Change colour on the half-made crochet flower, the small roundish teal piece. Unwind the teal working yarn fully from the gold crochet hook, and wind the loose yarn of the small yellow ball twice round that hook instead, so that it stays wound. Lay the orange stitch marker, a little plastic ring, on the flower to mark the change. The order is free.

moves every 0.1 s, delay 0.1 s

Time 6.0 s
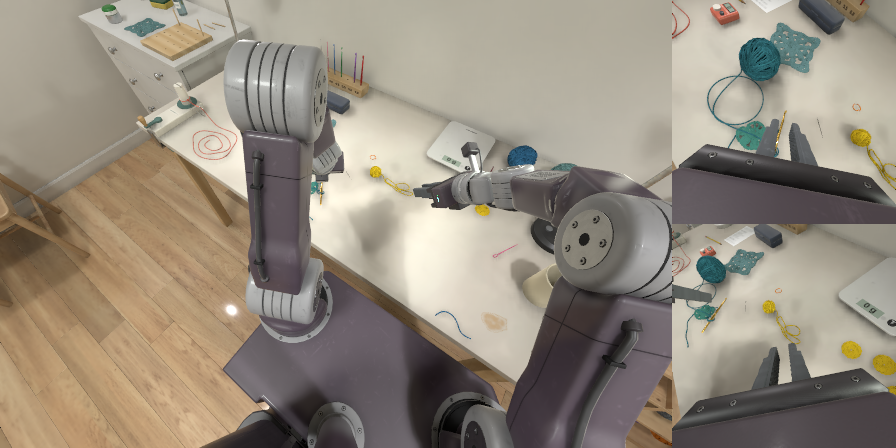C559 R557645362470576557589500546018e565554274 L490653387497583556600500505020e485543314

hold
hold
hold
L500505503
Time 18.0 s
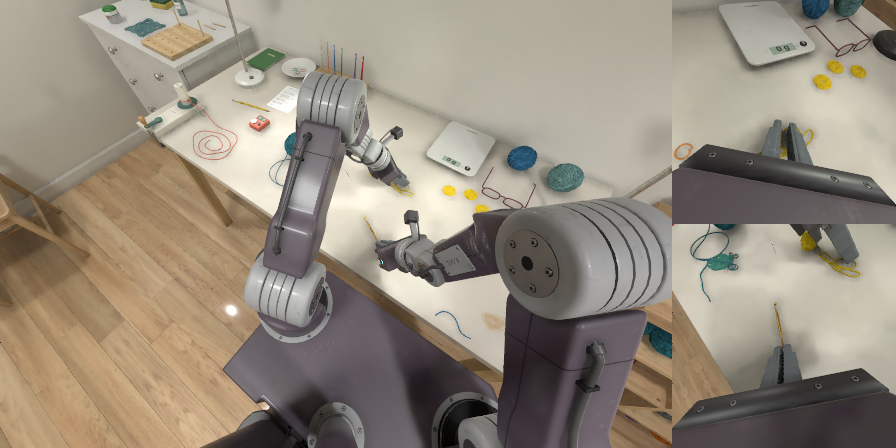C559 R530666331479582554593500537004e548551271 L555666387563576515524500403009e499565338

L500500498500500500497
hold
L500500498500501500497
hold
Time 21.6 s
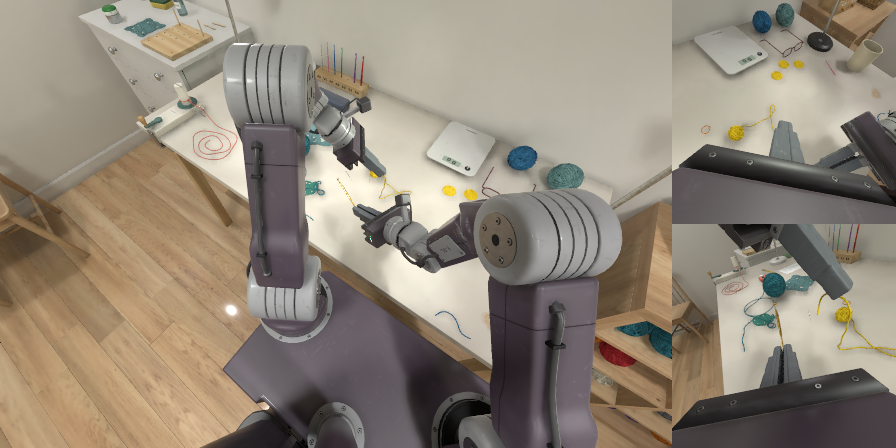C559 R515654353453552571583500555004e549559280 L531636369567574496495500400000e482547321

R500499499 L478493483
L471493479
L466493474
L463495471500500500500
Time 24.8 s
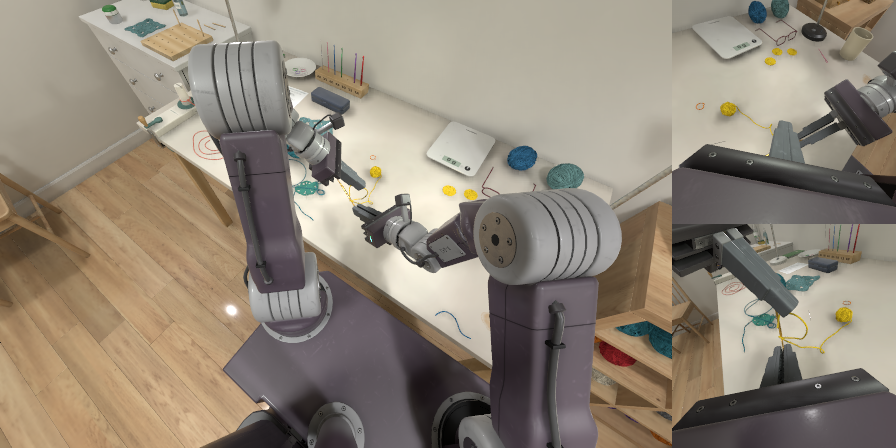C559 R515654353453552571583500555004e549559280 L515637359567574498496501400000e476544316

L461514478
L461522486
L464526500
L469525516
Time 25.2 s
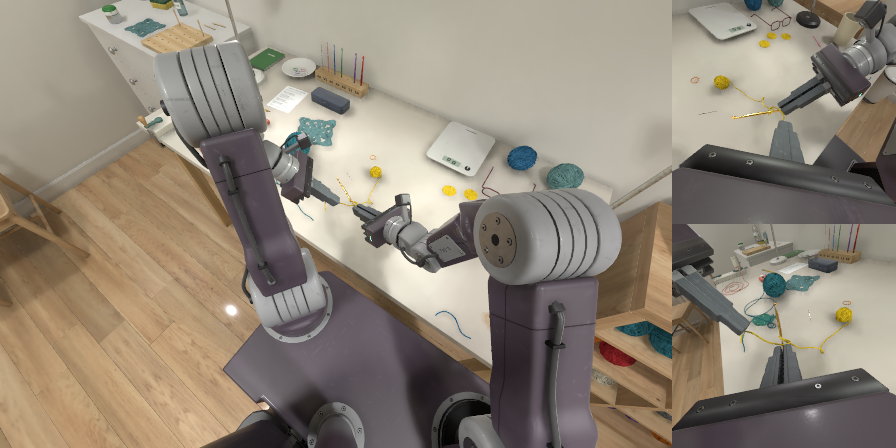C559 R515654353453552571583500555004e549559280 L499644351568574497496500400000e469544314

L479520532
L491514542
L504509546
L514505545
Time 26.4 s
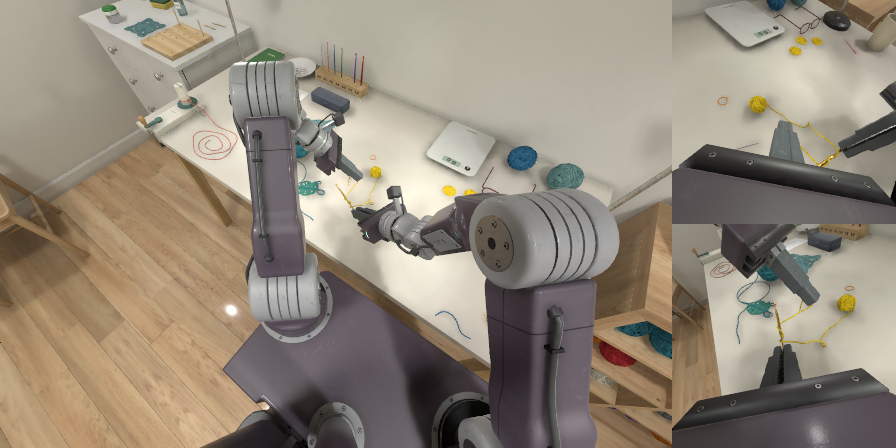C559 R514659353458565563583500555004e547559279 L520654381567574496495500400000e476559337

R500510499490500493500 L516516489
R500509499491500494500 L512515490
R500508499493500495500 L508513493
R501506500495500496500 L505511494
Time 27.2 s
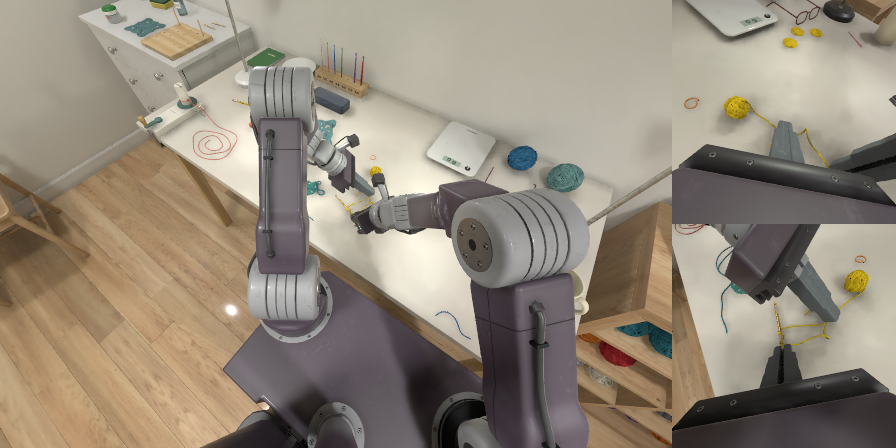C559 R514665354468582548583500555004e544561280 L528665375567574497495500400000e481563340

hold
hold
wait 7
L501499499500500500520
hold
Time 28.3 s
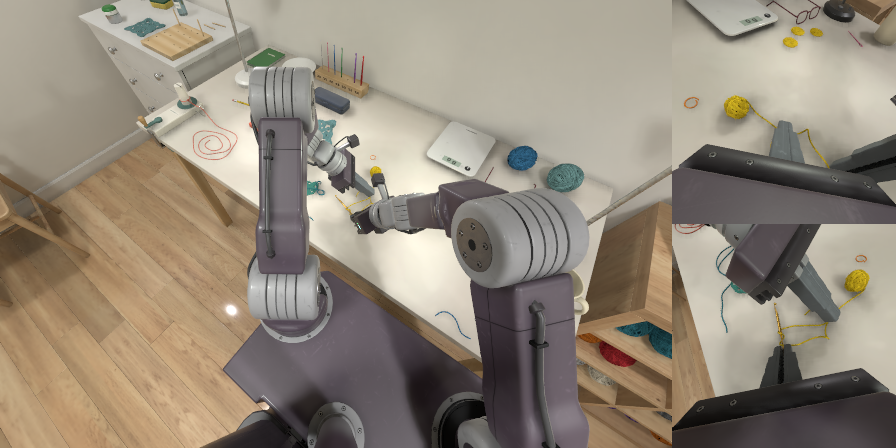C559 R514665354468582548583500555004e544561280 L528665375567574497495500400000e481563340

hold
hold
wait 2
L499497499
L497491499
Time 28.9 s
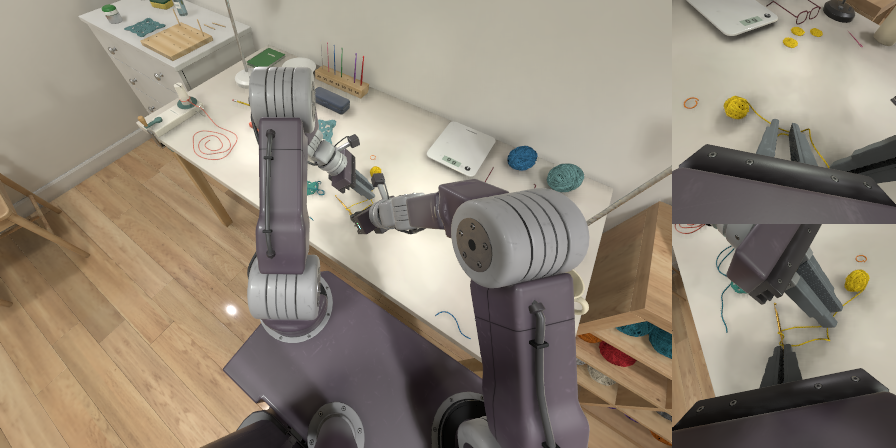C559 R514665354468582548583500555004e544561280 L528665375567574497495500400020e481563340

L495484499
L492479500
L490478502
L490481502
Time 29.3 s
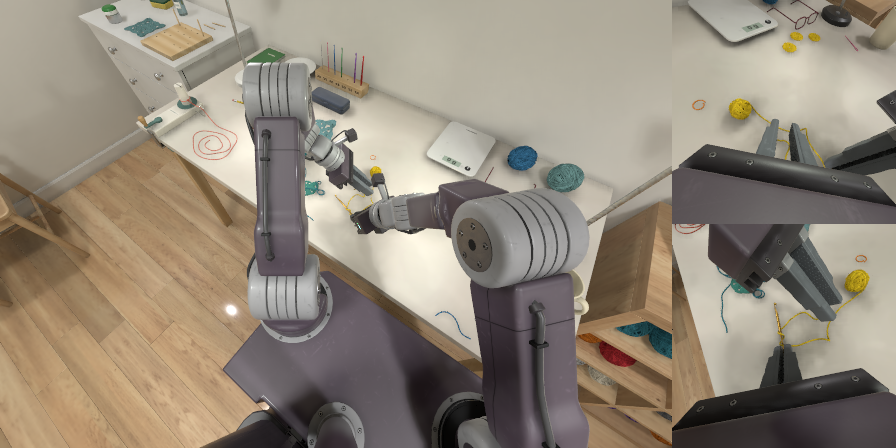C559 R514665354468582548583500555004e544561280 L526659375567574497496500400020e480559337

L493487501
L497494500
hold
L500499499
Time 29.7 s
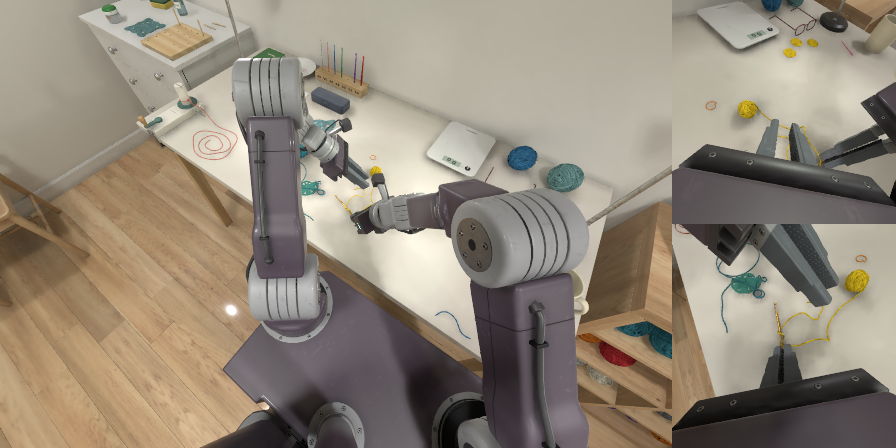C559 R514665354468582548583500555004e544561280 L523654377567574497495500400020e478557335

hold
hold
R500499499500501500520 L501499499500500500513
hold
hold
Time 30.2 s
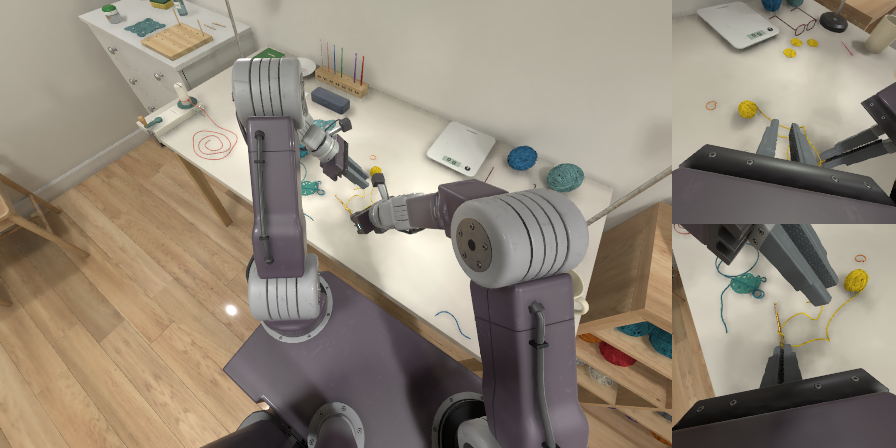C559 R514665354469582548584500555004e544561280 L523654377567574497495500400020e478557335

hold
hold
hold
R501499498 L500498500
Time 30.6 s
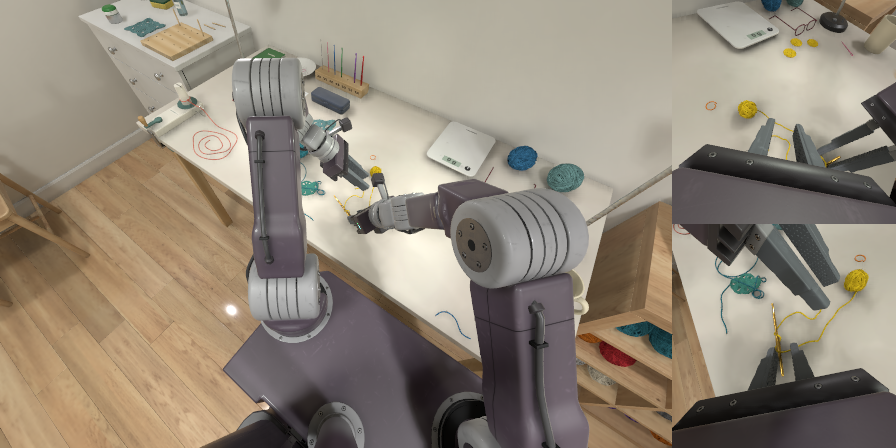C559 R514665354469582548584500555024e544561280 L523654377567574496495499400033e478557335

R502495496 L500495505501500500500
R503491494 L501492513502499500500
R505486492 L501488520502498500500
R506482490 L502486528502498500500
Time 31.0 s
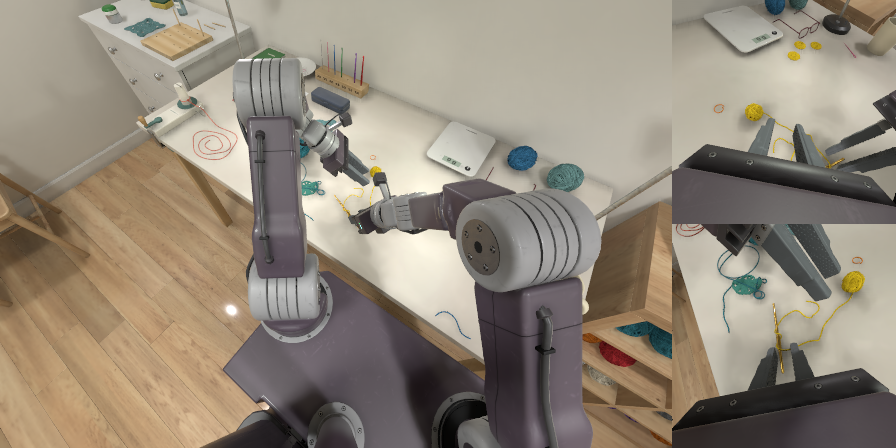C559 R515663352469582548584500555024e544559279 L523652381567574498496501400033e478557335

R507477488500499501500 L502487536502497500500
R508475487 L502491542502496500500
R508474488 L503499545501496501500
R506474490 L503507544500496501500
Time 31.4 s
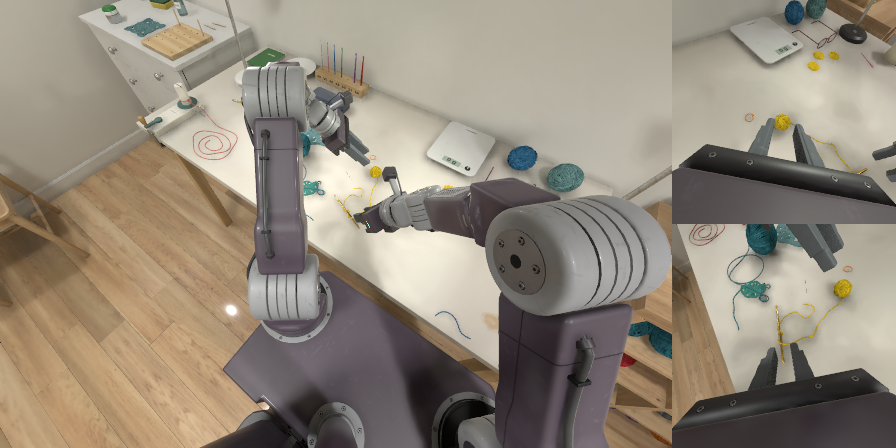C559 R518653348468582548583501555024e547552272 L524647397567575502500503400033e479562340

R506477491 L504514538500497501500
R505480492 L505517530500497501500
R503483494 L507517521
R502486495 L509515513500498500500
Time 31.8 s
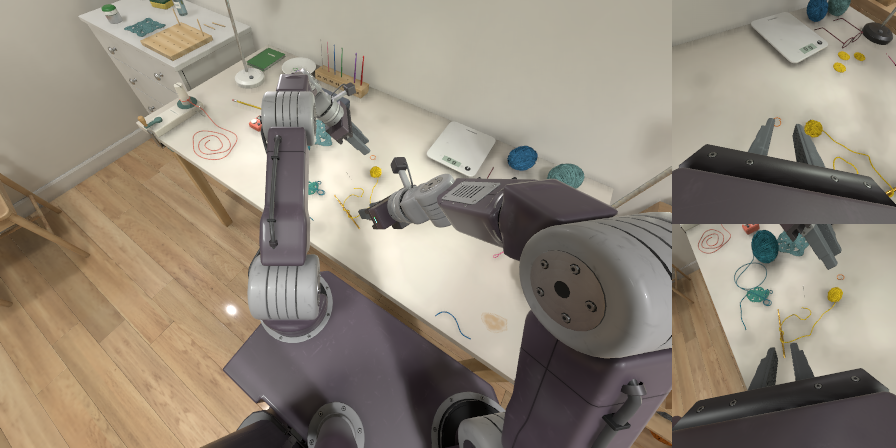C559 R520643345468582548583501555024e549547264 L526654412565576503504501400033e480578349

R502489496500500499500 L508511507499499501500
R502493497 L505507503
L503503500500500500500
hold
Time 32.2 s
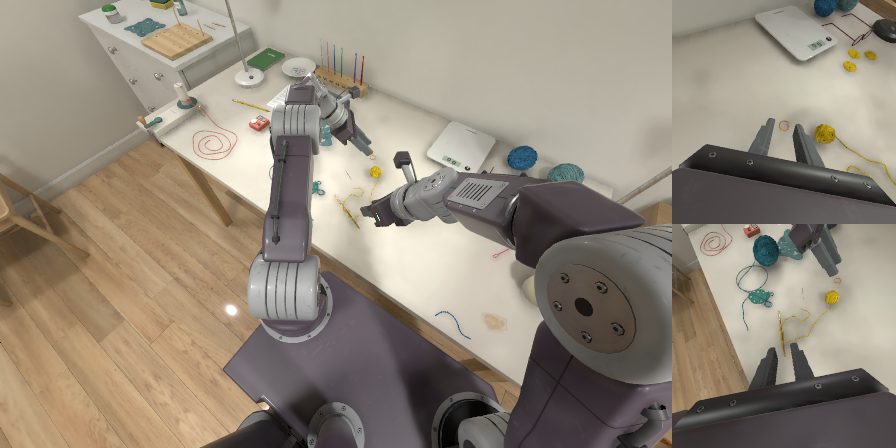C559 R521639344468582548583500555024e549545260 L529658415564577503504500400033e482587353

hold
hold
hold
L504504498
L509509497
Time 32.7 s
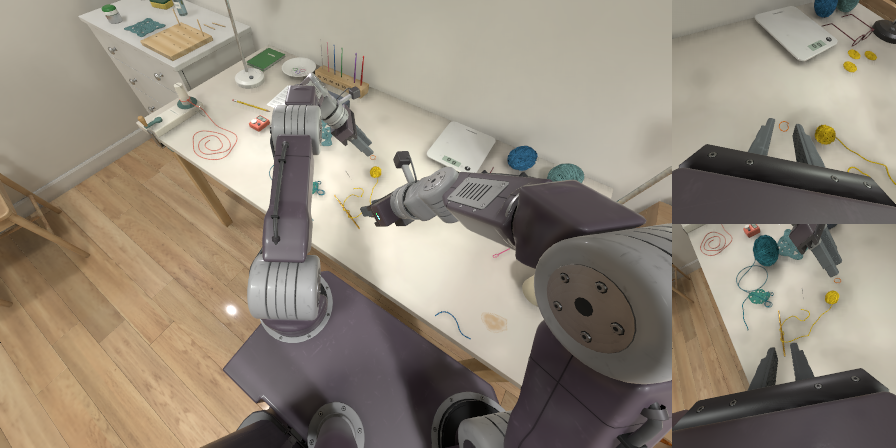C559 R521639344468582548583500555024e549545261 L529659416564576503505500400033e482587353

L511511497
L510510498
L508509499
L506507499
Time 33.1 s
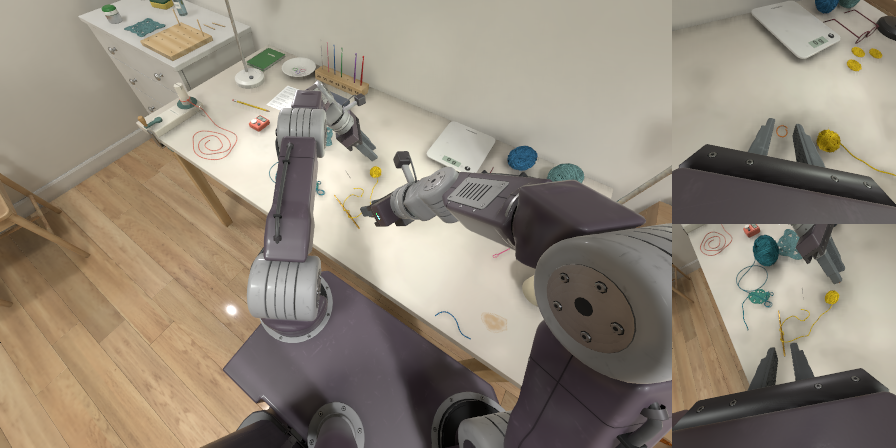C559 R521639344468582548583500555024e549545261 L533664415564577503504500400033e485589353

L504505499
L502503499
hold
hold
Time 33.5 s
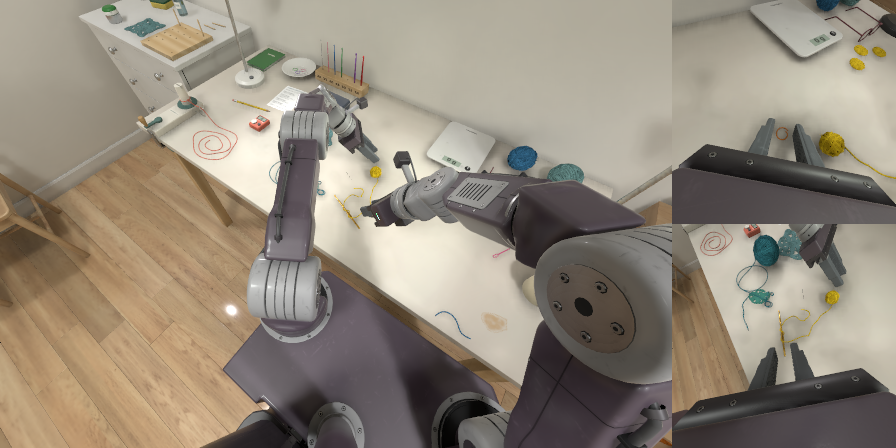C559 R521639344468582548583500555024e549545261 L535666415564576503504500400033e486591354

hold
L500501499500500500496
L500500499
hold
L500500499500500500496
hold
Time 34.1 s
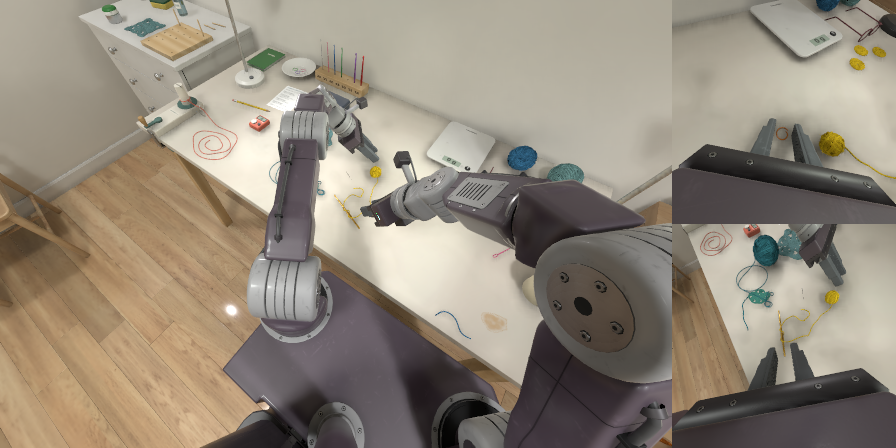C559 R521639344468582548583500555024e549545261 L535666415565576503505500400029e486591354

L501500498500500500496
hold
L500500499500500500496
hold
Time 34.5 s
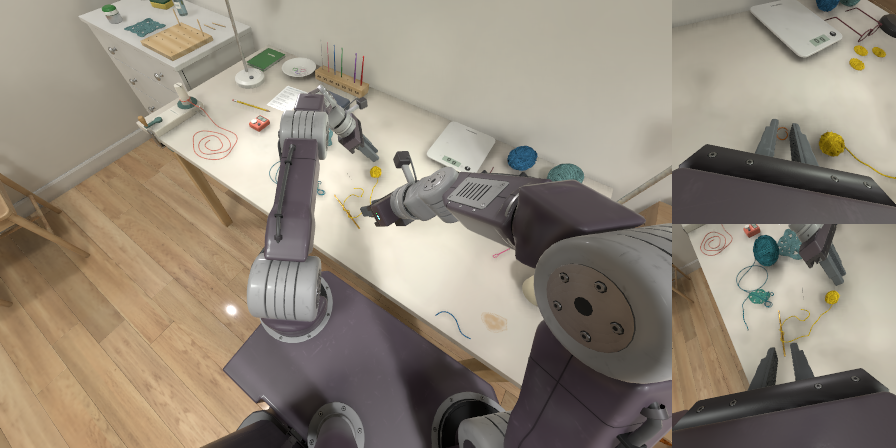C559 R521639344468582548583500555024e549545261 L535666415565576503505500400021e486591354

L500500499500500500496
R500499499
L500499499
L500492498
L498483497500500501500
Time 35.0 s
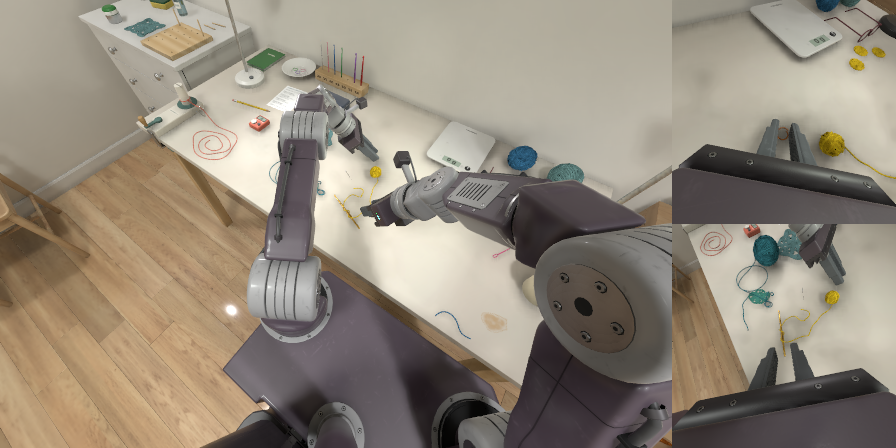C559 R521639344468582548583500555024e549545261 L535665415565576503504500400019e485591354

L491475493
L481472487499501501500
L469475479499502501500
L460482473499503502500
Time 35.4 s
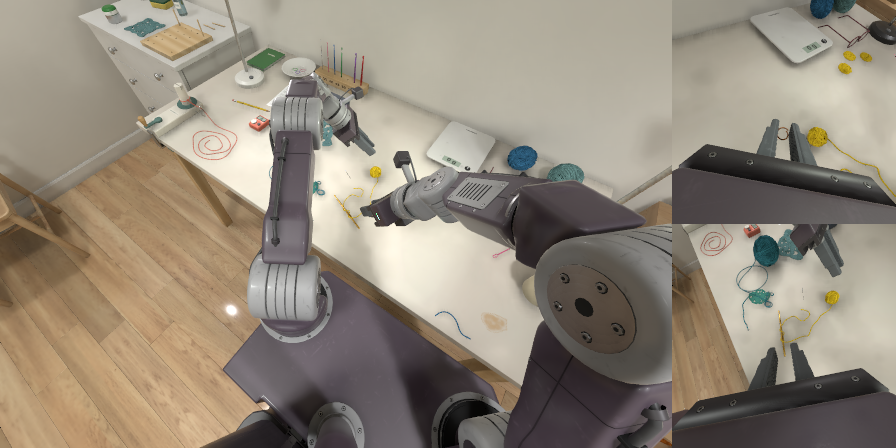C559 R521639344468582548583500555024e549545260 L529655412564577502504500400019e483582351

L456487470500503502500
L454491470
L454496469
L454500469
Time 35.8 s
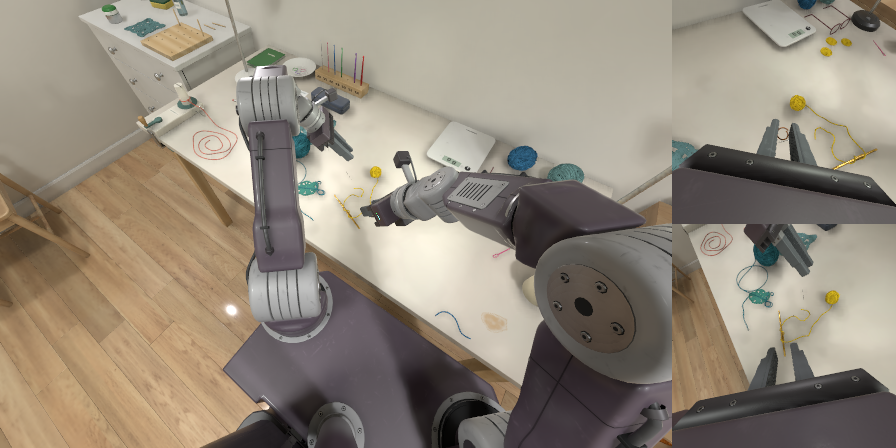C559 R521639344468582548583500555024e549545261 L509651400563578502502501400019e474568344

L456505471
L460509474499500500500
L464510477499499499500
L468510479500498499500
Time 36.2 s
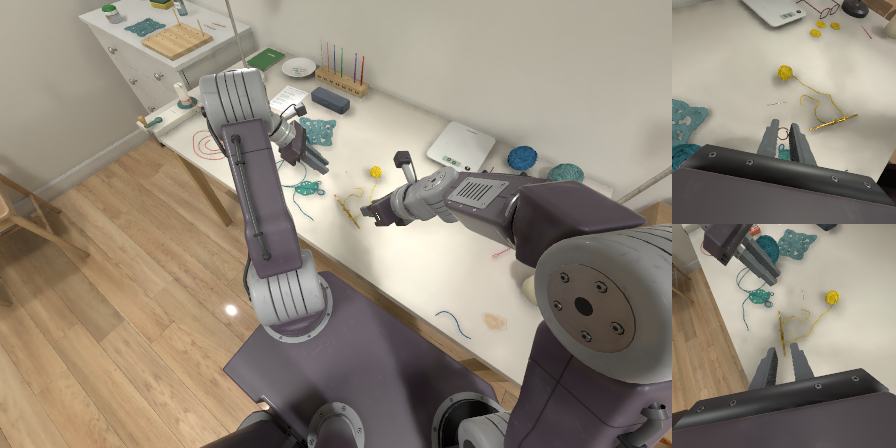C559 R521639344468582548583500555024e550545261 L491653389563577501502500400019e464563338

L475512482
L481514487500499500500
L489516492
L495515496
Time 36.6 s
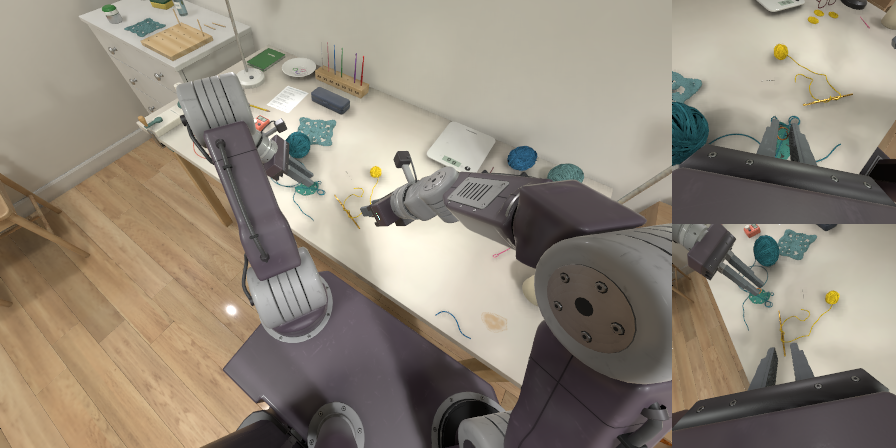C559 R521639344468582548583500555024e550545261 L481659383564576503505500400019e457564336

L498512498
L499507499
L500503499
L501500499
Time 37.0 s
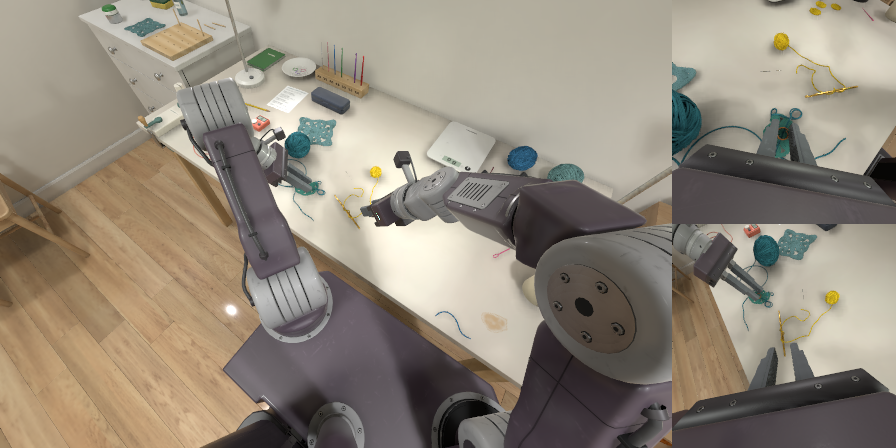C559 R521639344468582548583500555024e550545261 L480664382564577503505500400019e455567338

hold
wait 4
L501499500
hold
hold
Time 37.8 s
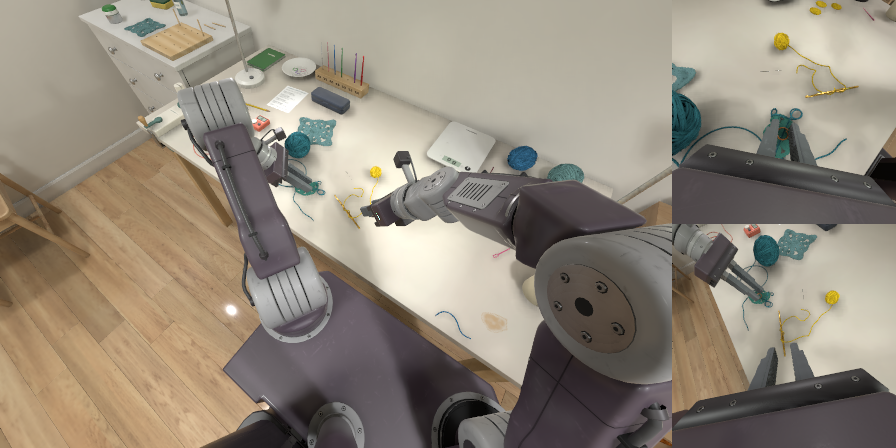C559 R521639344468582548583500555024e550545261 L480664382564577503504500400019e455567338

hold
L500499499500500500513
hold
hold
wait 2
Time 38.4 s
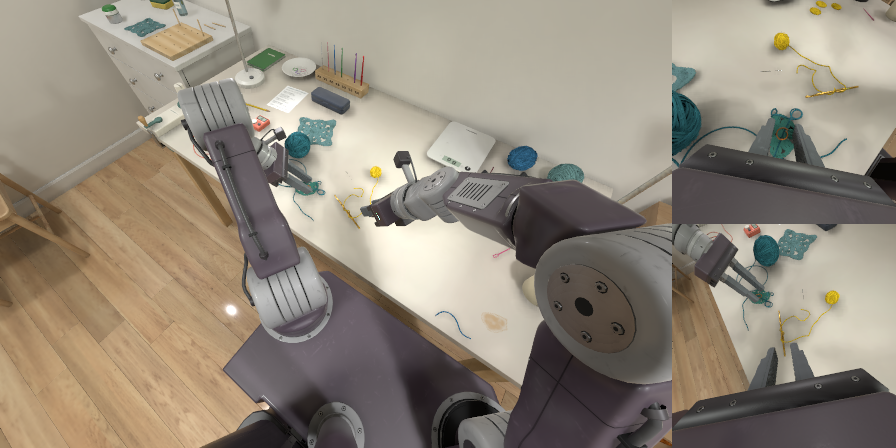C559 R521639344468582548583500555024e550545261 L480664382564577503504500400032e455567338

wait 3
L498496499
L495490499
L491481499500500499500
L487474498500499499500
L484469498
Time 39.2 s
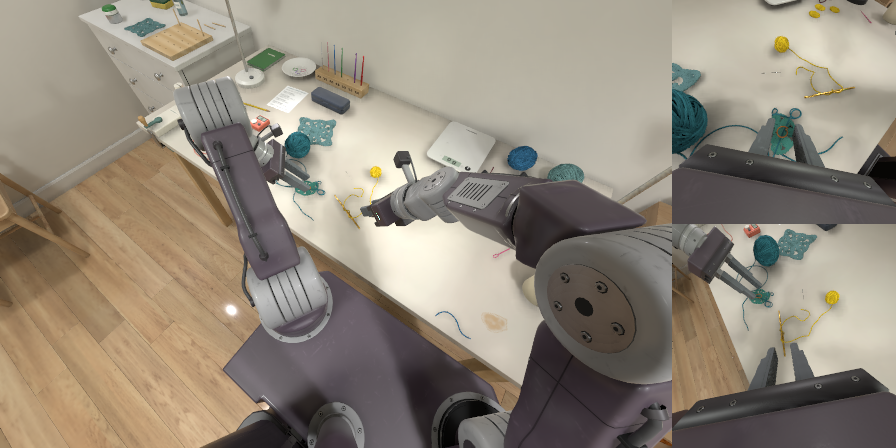C559 R521639344468582548583500555024e550545261 L478660382565576503505500400032e455566337

L483466498
L483468498
L486472498
L489478498
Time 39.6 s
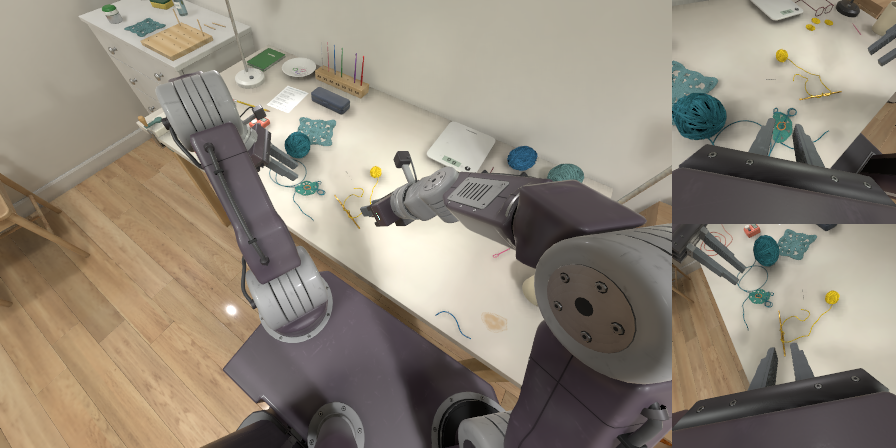C559 R521639344468582548583500555024e550545261 L471646382565576504505500400032e453561332

L492484499500501500500
L495490499
hold
hold
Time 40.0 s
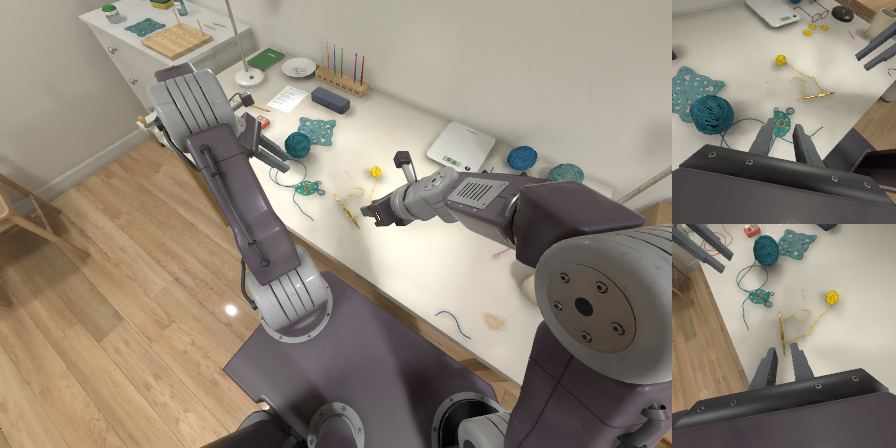C559 R521639344468582548583500555024e550545261 L467639381565576503505500400032e452560330

L501499499
hold
hold
hold
